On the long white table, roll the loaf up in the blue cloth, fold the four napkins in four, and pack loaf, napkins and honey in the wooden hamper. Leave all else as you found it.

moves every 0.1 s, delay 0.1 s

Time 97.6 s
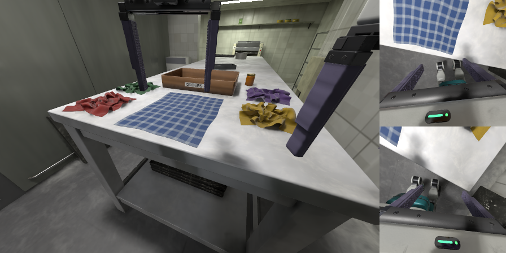C534 R559538288500600500600500497128e612486237 L495526324500600500600500497128e444483275 E502533

hold
R500498500 L500498500
R500494500e500494500 L500494500e500494500
R500489500e500488500 L500489500e499488500
R500484500e500483500 L500484500e499483500
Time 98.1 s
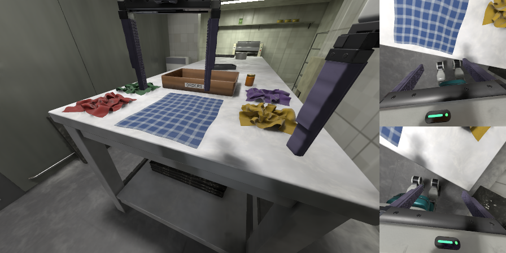C534 R559538288500600500600500497128e612487237 L495525324500600500600500497128e444484275 E502533

R500480500e500481500 L500480500e500481500
R500475500e499479500 L500476500e502480500
R500476500e499479500 L500476500e502480500
R500478500e499479500 L500477500e502480500
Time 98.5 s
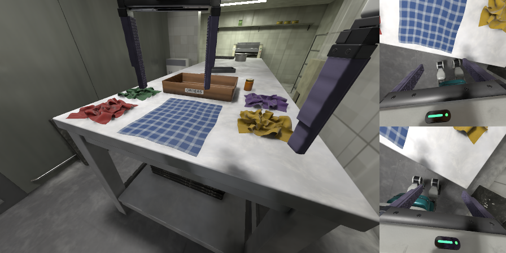C534 R559536288500600500600500497128e612487237 L495524324500600500600500497128e444485275 E502533

R500479500e500479500 L500479500e501480500
R500479500e500479500 L500480500e500480500
R500481500e500480500 L500481500e499480500
R500481500e500480500 L500481500e500480500
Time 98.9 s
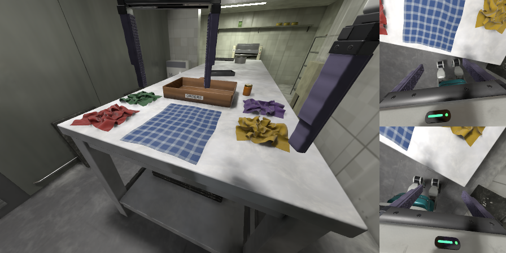C534 R559536288500600500600500497128e612487237 L495524324500600500600500497128e445485275 E502533

R500481500e500480500 L500481500e500480500
R500480500e500480500 L500480500e500480500
R500480500e500480500 L500480500e500480500
R500481500e500480500 L500481500e500480500
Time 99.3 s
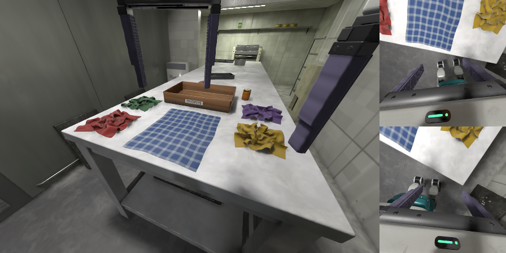C534 R559536288500600500600500497128e612487237 L495524324500600500600500497128e444485275 E502533

R500481500e500480500 L500481500e500480500
R500480500e500480500 L500480500e500480500
R500480500e500480500 L500480500e500480500
R500481500e501480500 L500481500e500480500
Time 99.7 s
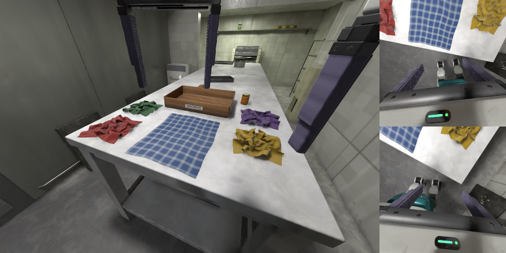C534 R559536288500600500600500497128e612487237 L495524324500600500600500497128e444485275 E502533

R500480500e500480500 L500480500e500480500
R500480500e500480500 L500480500e500480500
R500482500e501481501 L500482500e499480500
R500487500e502482501 L500487500e497480500
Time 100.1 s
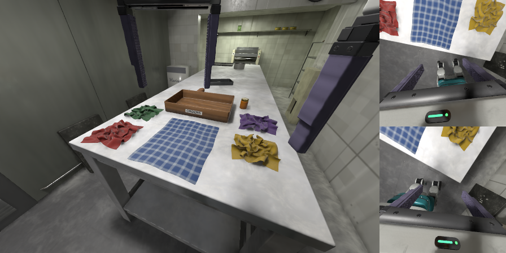C534 R559536288500600500600500497128e612487237 L495524324500600500600500497128e444485275 E502533

R500493500e501488500 L500493500e497487500
hold
hold
hold
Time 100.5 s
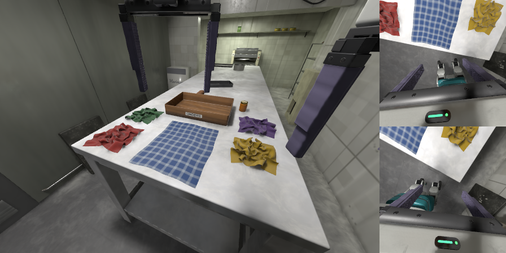C534 R559538288500600500600500497128e612486237 L495526324500600500600500497128e443483275 E502533

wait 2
B500500503
B500500510
B500500518
B500500526
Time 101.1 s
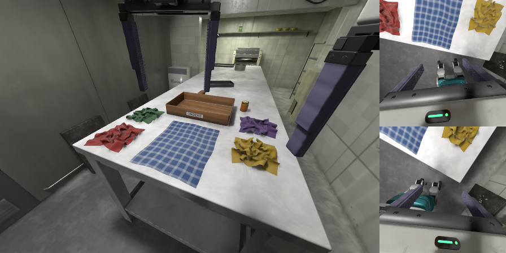C534 R559538288500600500600500497128e612486237 L495526324500600500600500497128e443483275 E502533

R499500500 B500500534
B500500542
L499499500 B500500549
R499499501 B500500555
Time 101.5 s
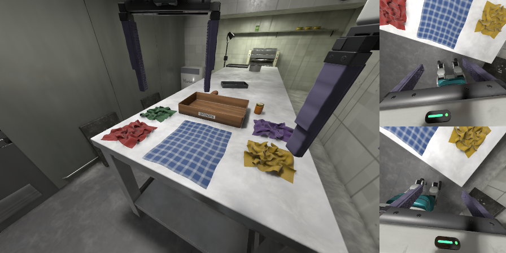C534 R559538288500600500600500497128e612486237 L495526324500600500600500497128e443483275 E502533

L499500500 B500500560
B500500566
B500500571
B500500574
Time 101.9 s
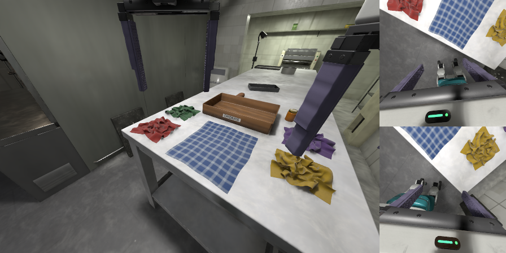C534 R559538288500600500600500497128e612486237 L494526324500600500600500497128e443483275 E502533

B500500577
B500500579
B500500581
B500500582
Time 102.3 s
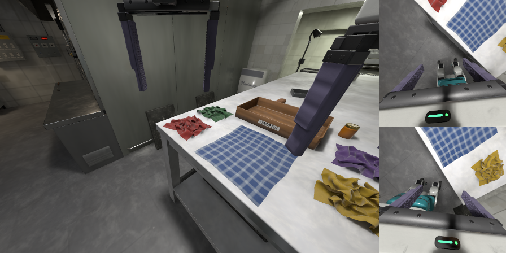C534 R559538288500600500600500497128e612486237 L494526324500600500600500497128e443483275 E502533

B500500581
B500500580
B500500578
B500500575
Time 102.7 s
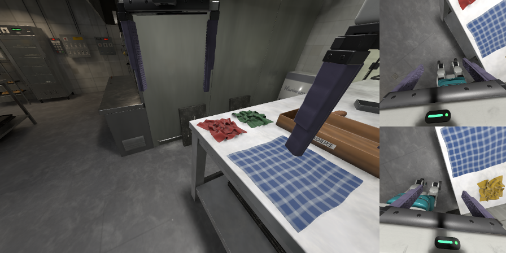C534 R559538288500600500600500497128e612486237 L494526324500600500600500497128e443483275 E502533

B500500571
B500500567
B500500562
B500500557
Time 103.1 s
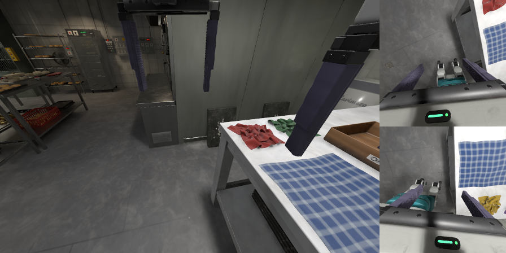C534 R559538288500600500600500497128e612486237 L494526324500600500600500497128e443483275 E502533

B500500550
B500500543
B500500536
B500500529
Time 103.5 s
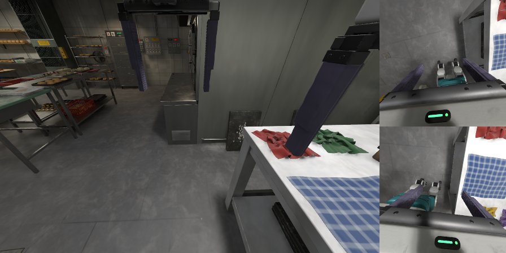C534 R559538288500600500600500497128e612486237 L494526324500600500600500497128e443483275 E502533

L501500500 B500500521
R501500499 B500500512
hold
L501500500 B504500500
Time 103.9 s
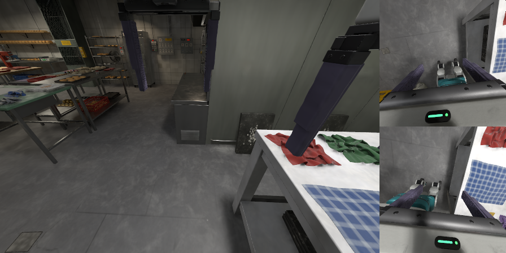C534 R559538288500600500600500497128e612486237 L495526324500600500600500497128e443483275 E502533

B510500500
B516500500
B523500500
B529500500
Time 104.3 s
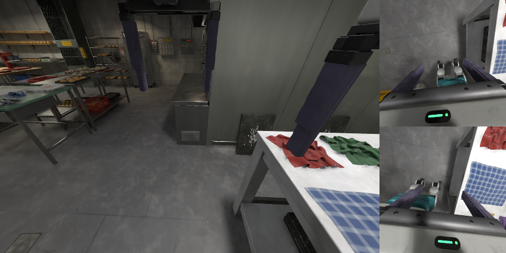C534 R559538288500600500600500497128e612486237 L495526324500600500600500497128e444483275 E502533

B535500500
B540500500
B546500500
B550500501
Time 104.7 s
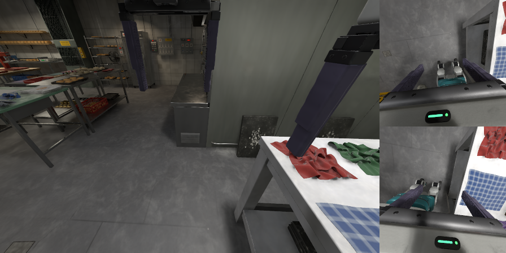C534 R559538288500600500600500497128e612486237 L495526324500600500600500497128e444483275 E502533

B555500501
B559500500
B562500500
B565500500
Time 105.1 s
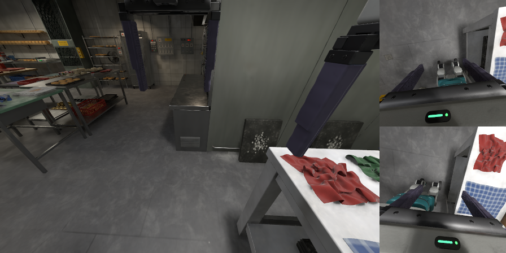C534 R559538288500600500600500497128e612486237 L495526324500600500600500497128e444483275 E502533

L500500500 B568500500
B570500500
B571500500
B571500500
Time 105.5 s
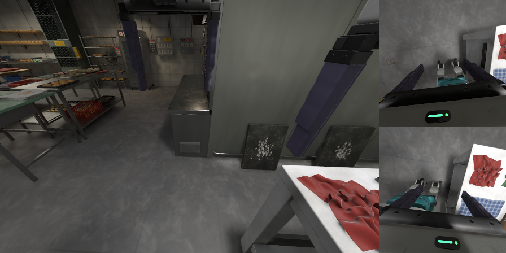C534 R559538288500600500600500497128e612486237 L495526324500600500600500497128e444483275 E502533

B571500500
B571500500
B571500500
B569500500
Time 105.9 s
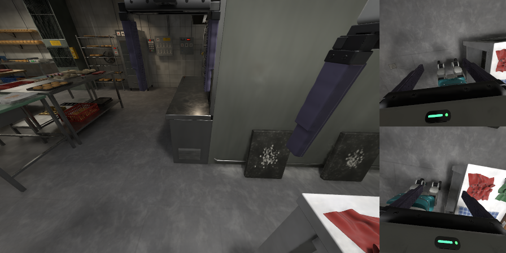C534 R559538288500600500600500497128e612486237 L495526324500600500600500497128e444483275 E502533

B567500500
B564500500
B561500500
B557500500
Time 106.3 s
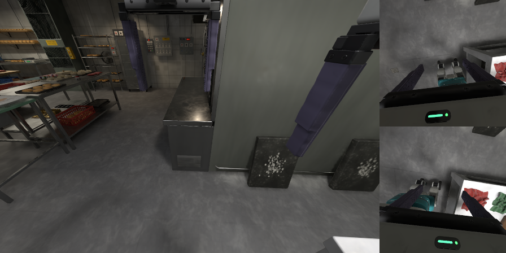C534 R559538288500600500600500497128e612486237 L495526324500600500600500497128e444483275 E502533

B553500500
B548500500
R500500499 B543500500
B537500500
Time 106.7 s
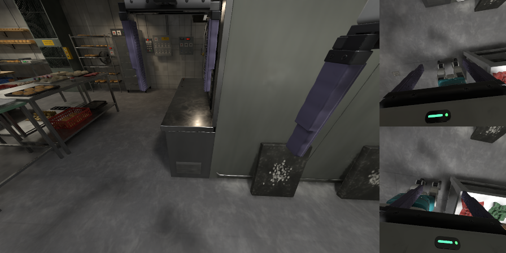C534 R559538288500600500600500497128e612486237 L495526324500600500600500497128e444483274 E502533

B532500500
B526500500
B520500500
B513500501
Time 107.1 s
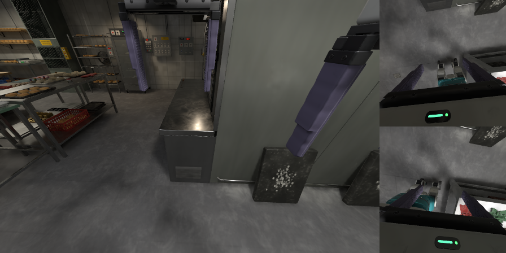C534 R559538288500600500600500497128e612486237 L495526324500600500600500497128e444483274 E502533

B507500500
B503500498
B504500494
B509500488
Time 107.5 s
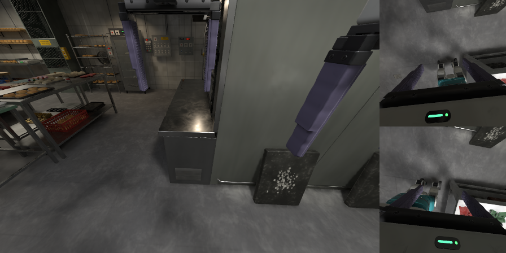C534 R559538288500600500600500497128e612486237 L495526324500600500600500497128e444483275 E502533

B514500481
B519500474
L501500501 B524499467
R501500500 B529499461
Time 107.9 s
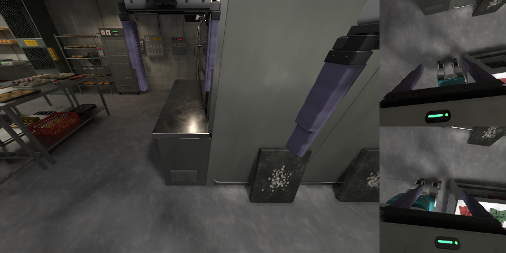C534 R559538288500600500600500497128e612486237 L495526324500600500600500497128e444483275 E502533

B532499455
L501501501 B536498450
B540498445
B543498440
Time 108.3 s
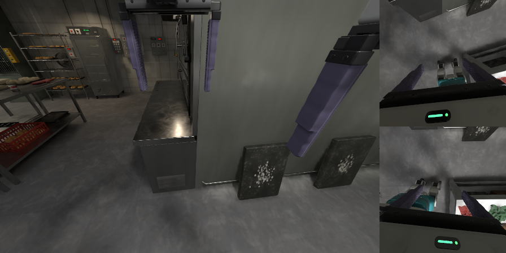C534 R560538288500600500600500497128e613486237 L495526324500600500600500497128e444483275 E502533

B546497435
B549497432
B552497428
R501500500 B554496425
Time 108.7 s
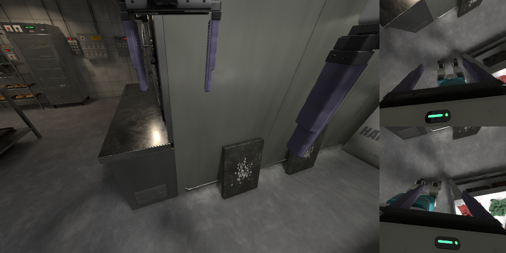C534 R560538288500600500600500497128e613486237 L495526324500600500600500497128e444484275 E502533

B556496422
L502500500 B557496420
B558495418
B559495417
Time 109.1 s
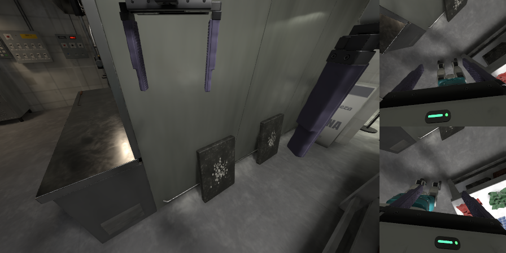C534 R560538288500600500600500497128e613486237 L495526324500600500600500497128e444484275 E502533

B559495417
B559496417
B559496418
B558496419
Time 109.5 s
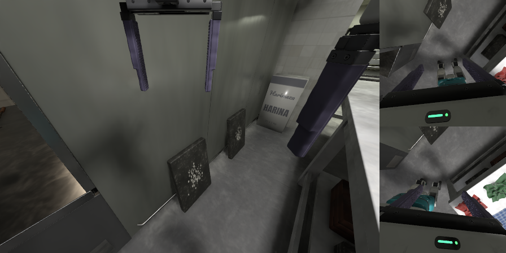C534 R560538288500600500600500497128e613486237 L495526324500600500600500497128e444484275 E502533

B557496420
B556496422
B554496425
B551496429
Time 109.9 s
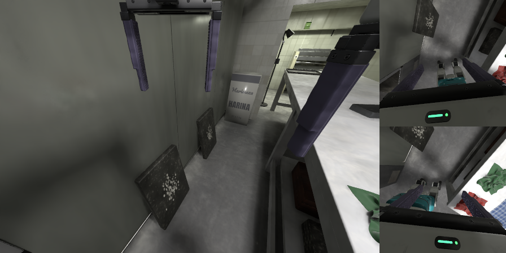C534 R560538288500600500600500497128e613486237 L495526324500600500600500497128e444484275 E502533

B548497433
B545497437
B542498441
B539498446
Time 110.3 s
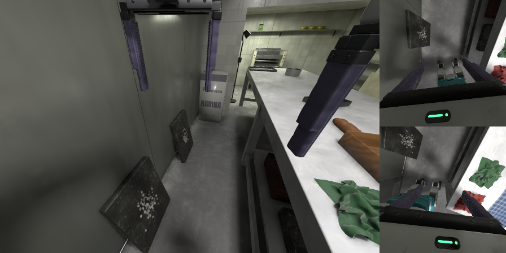C534 R560538288499600500600501497128e613486237 L495526324500600500600500497128e444484275 E502533

L499500499 B535499451
B531499457
B526499463
B522499469
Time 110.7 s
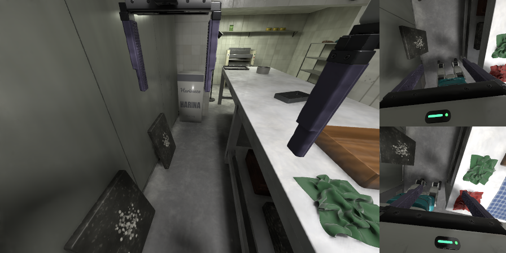C534 R560538288499600500600501497128e613486237 L495526324500600500600500497128e444483275 E502533

B517500475
R499500500 B513500482
L498499500 B508500489
B504500495
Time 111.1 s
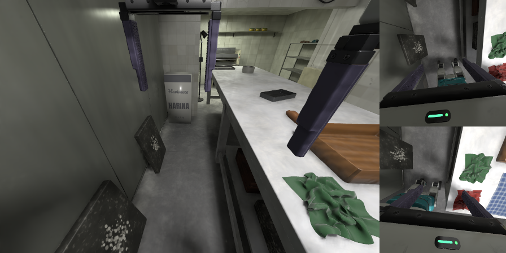C534 R560538288500600500600500497128e612486237 L495526324500600500600500497128e444483275 E502533

L500500499
hold
hold
hold
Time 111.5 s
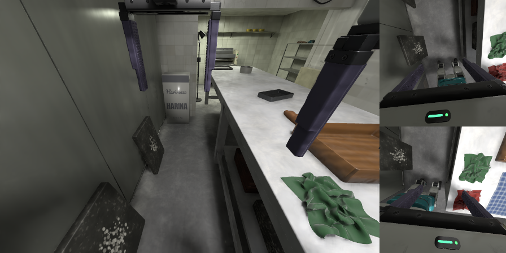C534 R559538288500600500600500497128e612486237 L495526324500600500600500497128e444483275 E502533

hold
B503500500
B508500500
B514500500
B520500500
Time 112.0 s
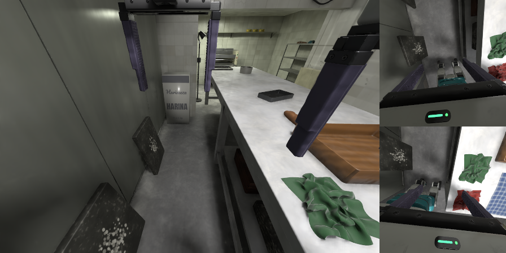C534 R559538288500600500600500497128e612486237 L495526324500600500600500497128e444484275 E502533

B526500500
B532500501
B537500501
B542500500
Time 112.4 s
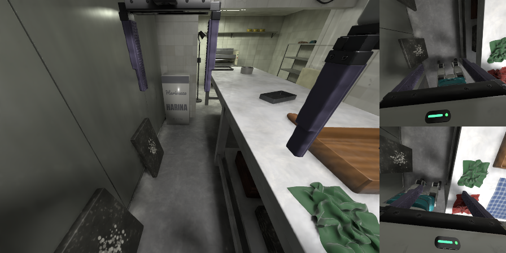C534 R559538288500600500600500497128e612486237 L495526324500600500600500497128e444483275 E502533

B547500500
B552500501
B556500501
B559500500
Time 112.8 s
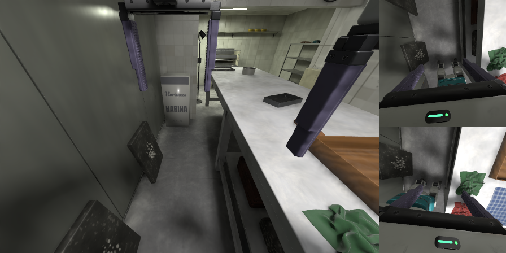C534 R559538288500600500600500497128e612486237 L495526324500600500600500497128e444483275 E502533

B562500500
B565500501
B568500501
B570500501
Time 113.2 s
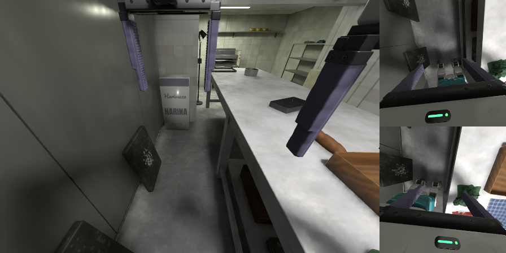C534 R559538288500600500600500497128e612486237 L495526324500600500600500497128e444483275 E502533

B571500501
B572500501
B572500501
B572500501
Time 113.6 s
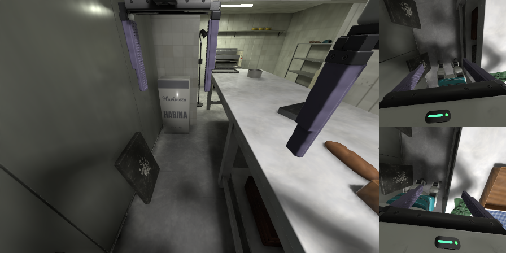C534 R559538288500600500600500497128e612486237 L495526324500600500600500497128e444483275 E502533

B571500500
B570500500
B569500501
B567500501
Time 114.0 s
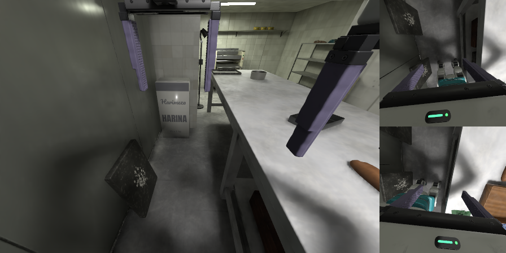C534 R559538288500600500600500497128e612486237 L495526324500600500600500497128e444483275 E502533

B564500501
B560500501
B557500500
B553500500
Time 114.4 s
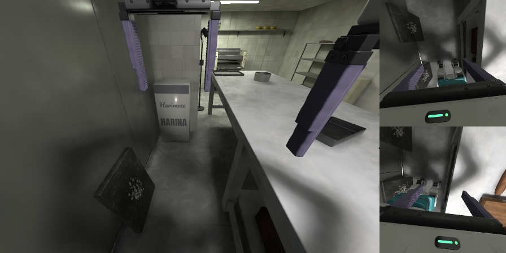C534 R559538288500600500600500497128e612486237 L495526324500600500600500497128e444483275 E502533

B549500501
B544500501
B539500500
B534500500
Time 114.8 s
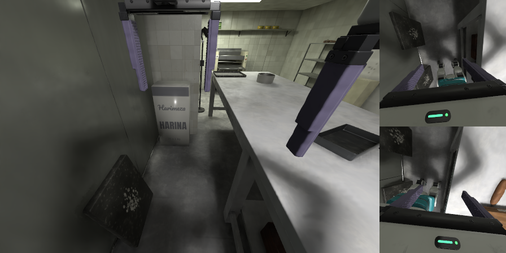C534 R559538288500600500600500497128e612486237 L495526324500600500600500497128e444483275 E502533

B529500500
B523500500
B517500500
B511500501
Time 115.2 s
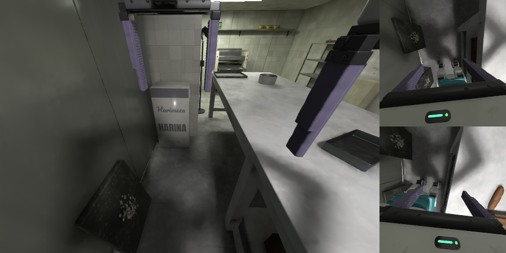C534 R559538288500600500600500497128e612486237 L495526324500600500600500497128e444483274 E502533

hold
hold
hold
hold
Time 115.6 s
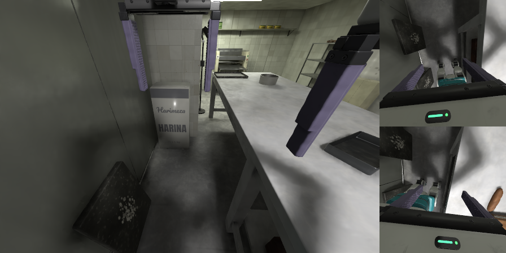C534 R559538288500600500600500497128e612486237 L495526324500600500600500497128e444483275 E502533

hold
hold
E488500
E463501
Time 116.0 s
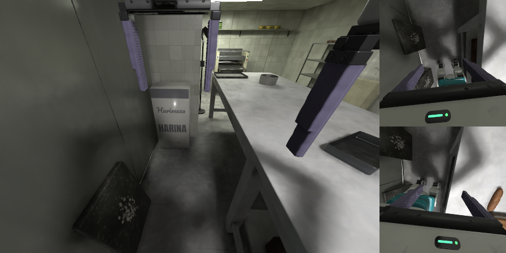C534 R559538288500600500600500497128e612486237 L495526324500600500600500497128e444483275 E502533

E431502
E399503
E374504
E360504
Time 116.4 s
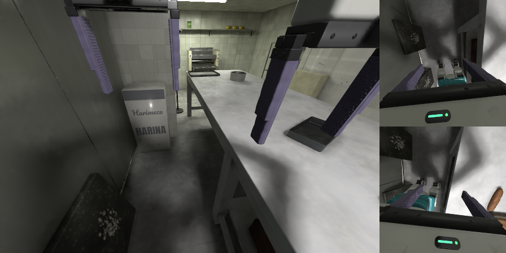C534 R544538300500600500598500522128e608486263 L473526319500600500598500522128e435483259 E488534

E358504
E369504
E391503
E423502
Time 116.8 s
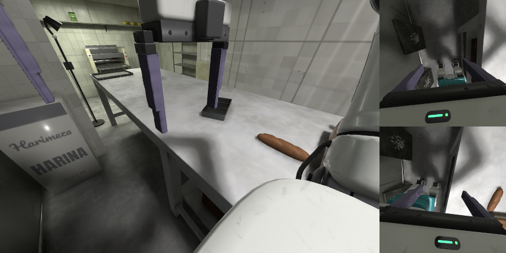C535 R498537311500600500568500574128e571485317 L429525285500600500568500574128e432483215 E453535

hold
hold
hold
hold
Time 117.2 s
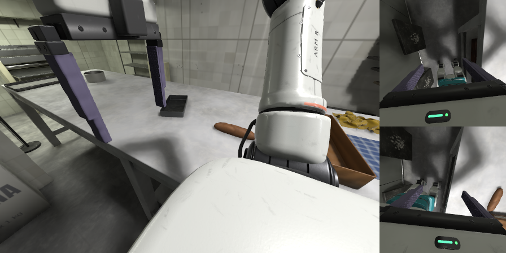C536 R478537306500600500546500589128e547485331 L417525264500600500546500589128e439483196 E438535

hold
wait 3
R500500502500502500500
R500499507500505501500
R499498513501509502500
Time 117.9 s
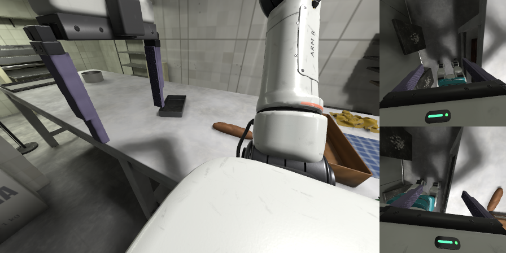C536 R477537306500600500547500588128e546485332 L417525263500600500546500589128e439483196 E438535

R499498518501513502500e508500497
R500497523501517502500e511499496
R502496529502521503500e513500497
R504496534502525504500e516502498
